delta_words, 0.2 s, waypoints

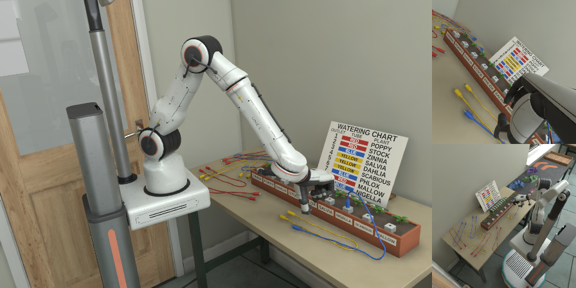R 276 650 1120, 16 98 10, 60 -18 78, 15, tips 24 41 155, 24 93 157, 9 62 105, -14 57 94, -31 56 85. Base. Camera 1558, -3 33 94, 100 10 0

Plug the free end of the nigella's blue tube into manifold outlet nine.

R left 8 down 20 near 1 tipaway 7 cw 3 tipleft 13 close 1t500500500i500500500m500500500r500500500l500500500 B500500500
